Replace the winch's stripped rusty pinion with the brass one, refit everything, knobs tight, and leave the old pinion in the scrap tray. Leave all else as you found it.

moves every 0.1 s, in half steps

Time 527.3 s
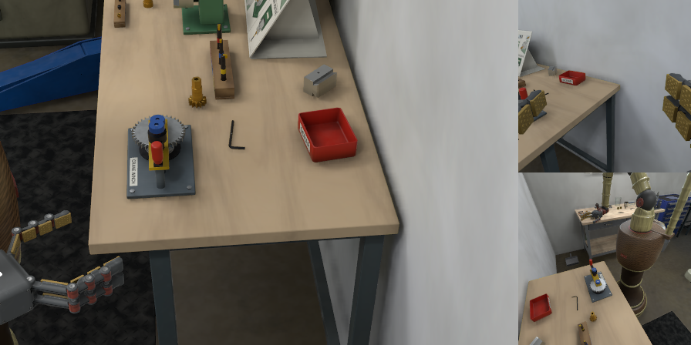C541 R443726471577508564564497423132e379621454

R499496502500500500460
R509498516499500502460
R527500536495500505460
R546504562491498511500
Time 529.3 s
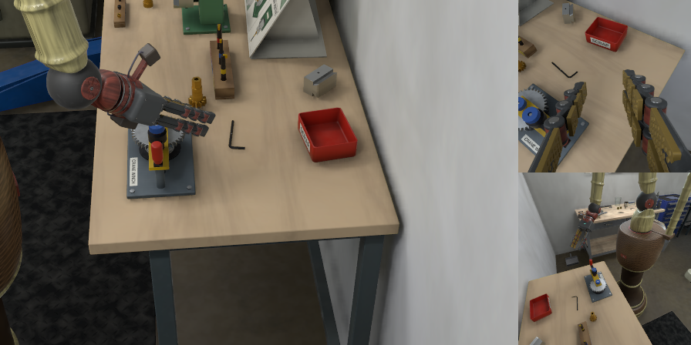C541 R473733558557564552567500426045e402589525

R496500561494500508500
R496500537495500505500
hold
hold
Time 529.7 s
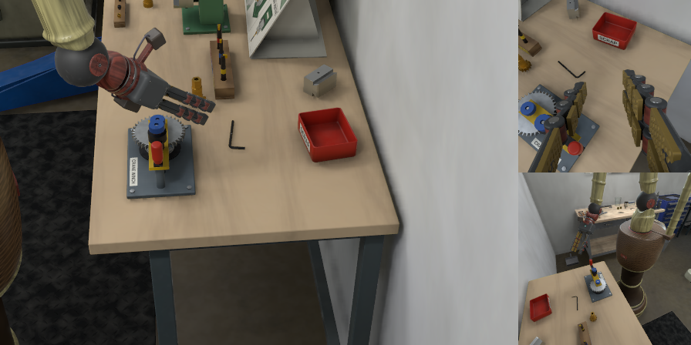C541 R472733564555567550567500426045e401588532

hold
hold
hold
hold
R496494501
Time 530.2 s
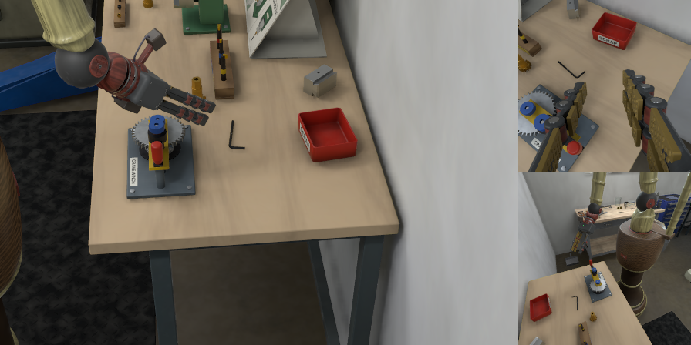C541 R473733564555567550567500426045e401588532

hold
hold
hold
R495498504499498502500
R480506524486498516500
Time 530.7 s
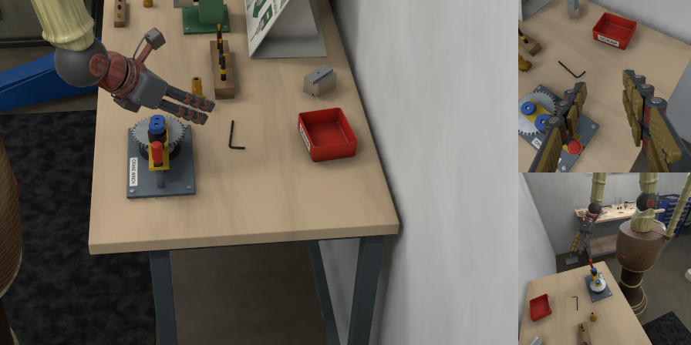C541 R472733564554567550568500426045e400587532

R464512543473498530500
R464508543473498528500
R473506528481500520500
R478506517485500514500
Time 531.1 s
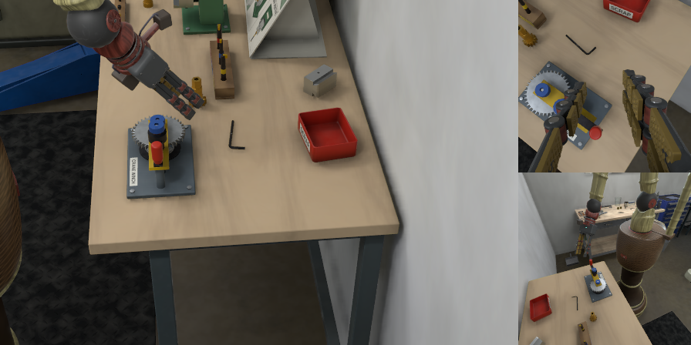C541 R466735572541583537568500427045e396582541

R482504516487498514500
R483504515489498513500
R482506516489498513500
R482506516487498514500
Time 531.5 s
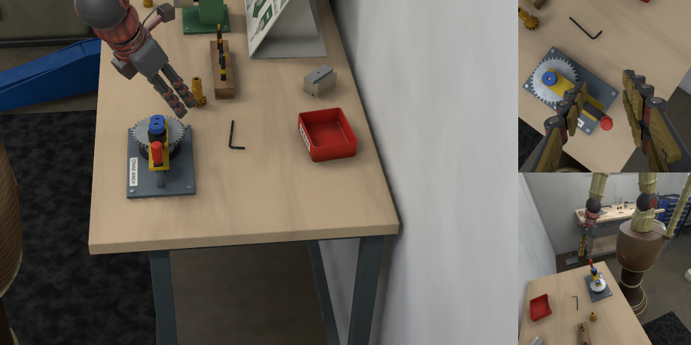C541 R463737575532590530569500427045e396580545

R480506518487498514500
R482506516487500514500
R481508514489500513500
R482508511489500513500
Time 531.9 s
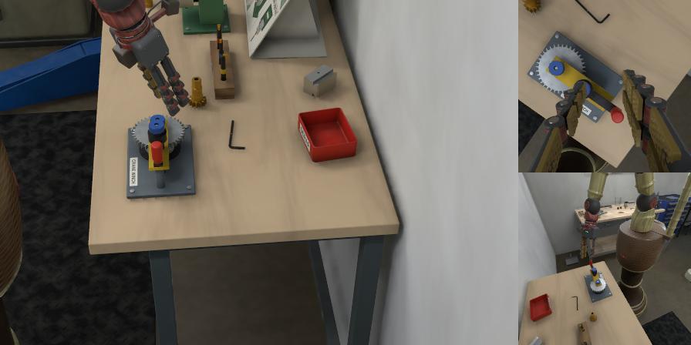C541 R460738579524595522569499428045e398579550

R482508509491500511500
R484506511491500511500
R486506510491500511500
R486506508489500511500
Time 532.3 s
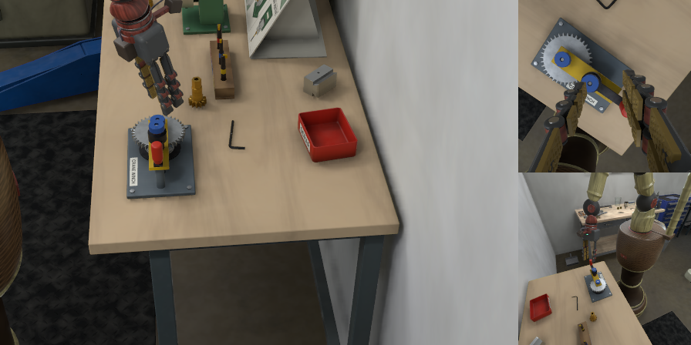C541 R457740581516598515569500428045e399580554

R486508508489500511500
R486506508491500511500
R484506509491498511500
R486512508489498511500
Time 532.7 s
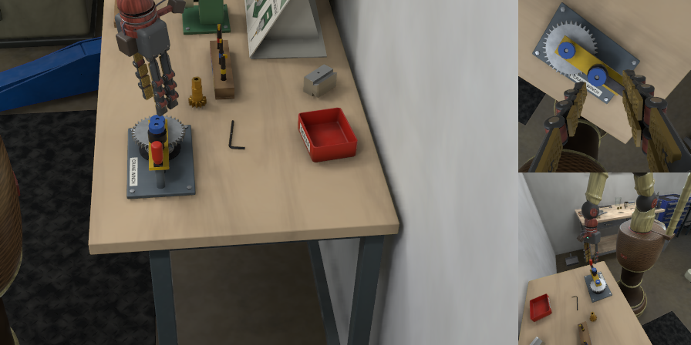C541 R454742584508599508570500428045e401582558

R487524506487500514500
R489528505489500513500
R494518502494500508500
hold
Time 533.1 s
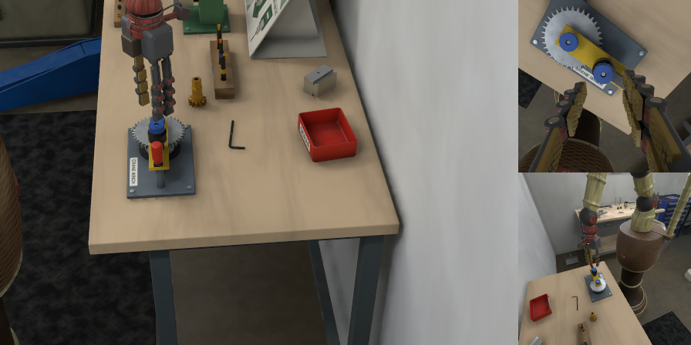C541 R453747585500600500570500429045e406586563

hold
hold
hold
hold
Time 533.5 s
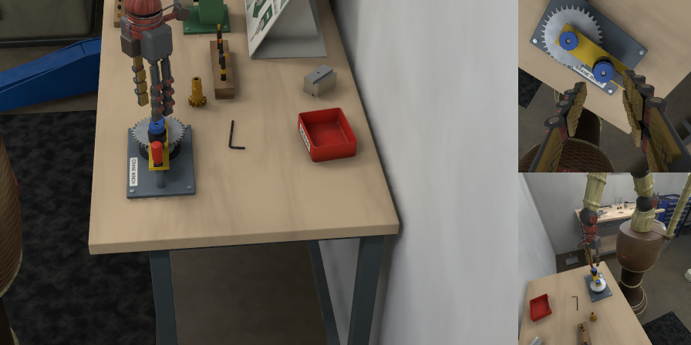C541 R452747585500600500570500428045e406586563

hold
hold
hold
hold
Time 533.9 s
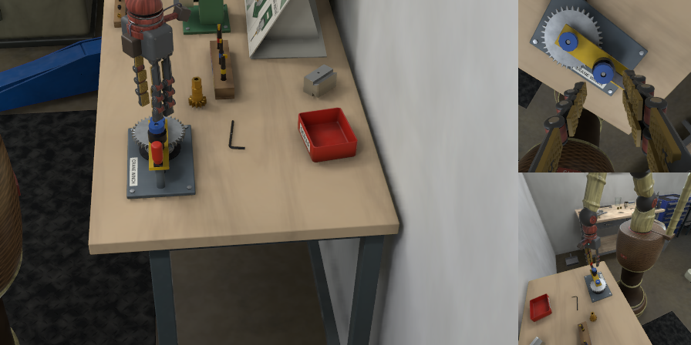C541 R452747585500600500570500428045e406586563

R499518498
R500538500
R501548502
R503540503
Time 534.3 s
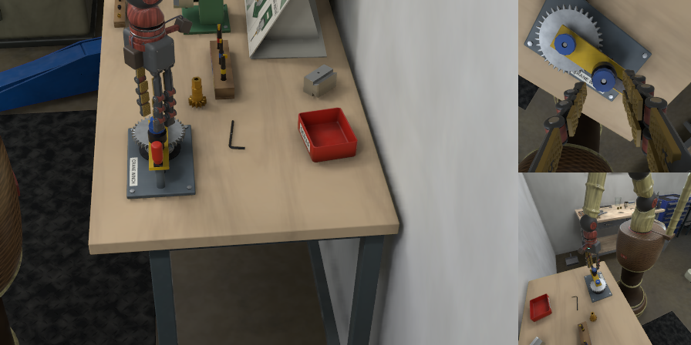C541 R453755586500600500570500428045e411590566

R501532502
R498524501
hold
hold
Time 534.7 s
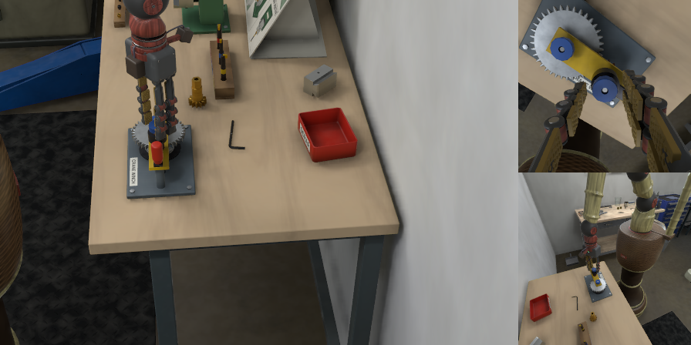C541 R453759586500600500570500428045e415594568

hold
R499498496500500500473
hold
R499500498
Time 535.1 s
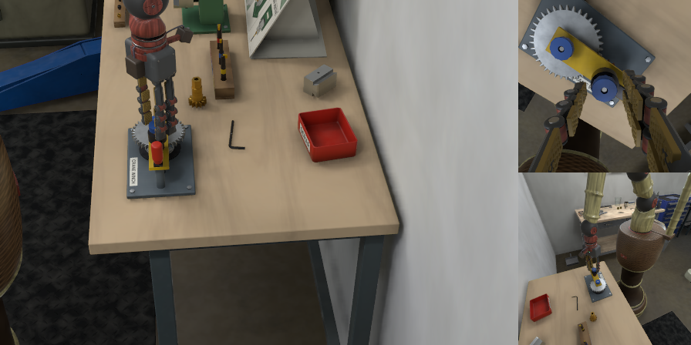C541 R453759586500600500570500428045e415594568

hold
hold
hold
hold
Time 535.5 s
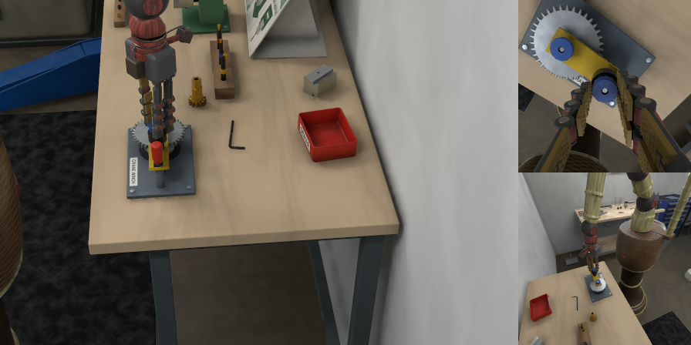C541 R453760586500600500570500428030e416594568

hold
hold
hold
hold
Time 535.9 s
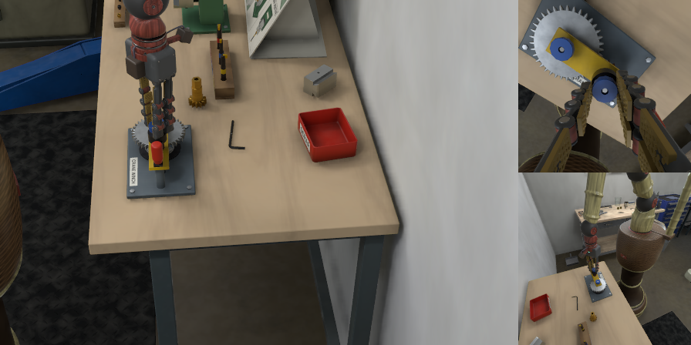C541 R453760586500600500570500428029e416594568

hold
hold
R499496496
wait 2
R499494496500454500500
R499494496500410500500
R499494496500386500500
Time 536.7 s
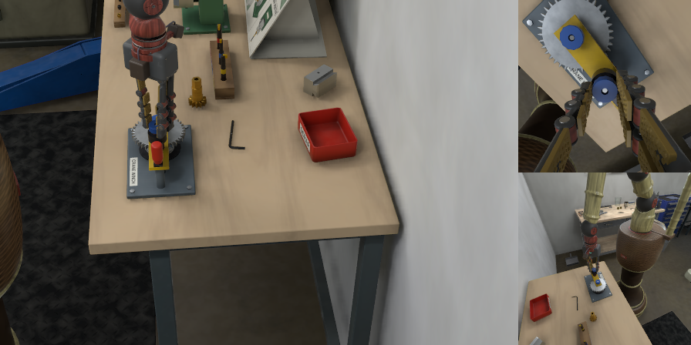C541 R453760586500600500592500461029e415594568

R499494496500384500500
R499494496502384499500
R499494496502386499500
R499494496500386500500
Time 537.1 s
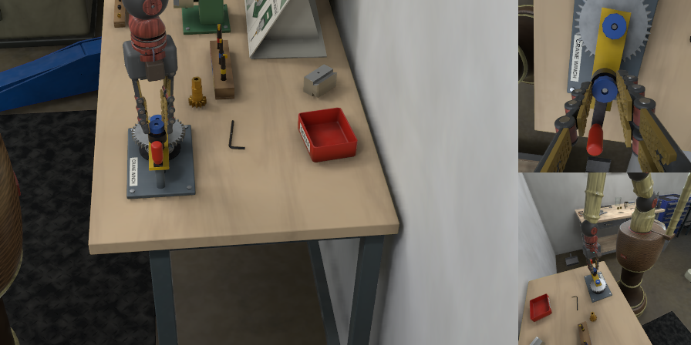C541 R453760586500600500591500541029e415594568

R499494496500386500500
R499494496501386502500
R499494496501386502500
R497494497500386500500
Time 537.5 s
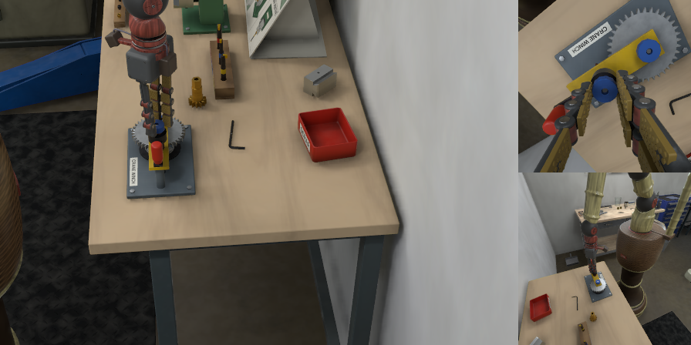C541 R453759586500600500534500594029e415594568

R497494497500386500500
R497494497501386502500
R497494497501386502500
R497494497501386502500
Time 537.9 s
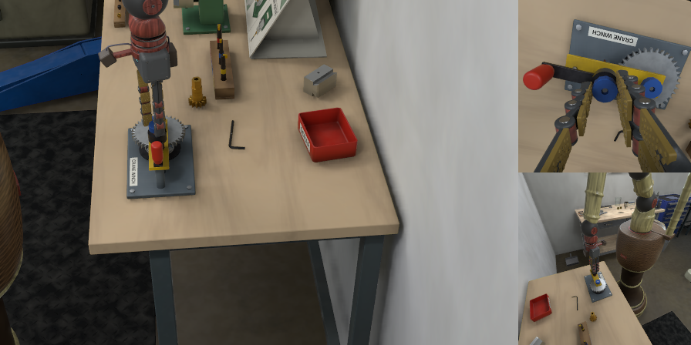C541 R453759586501600500455500589029e415594568

R497494497501384502500
R496494495501386502500
R496494495501386502500
R496494495501386502500
